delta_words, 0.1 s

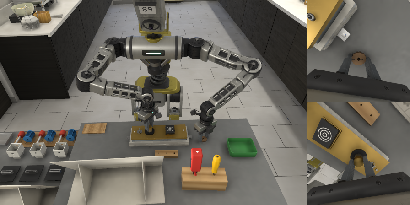R -53 858 873, 0 100 -1, -62 0 -78, 26. L 239 935 852, 0 100 0, 86 0 51, 38. Base. Camera 948, -2 62 78, 100 3 0

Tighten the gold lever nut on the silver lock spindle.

R cw 21 close 26 L right 0 close 10 B500500500
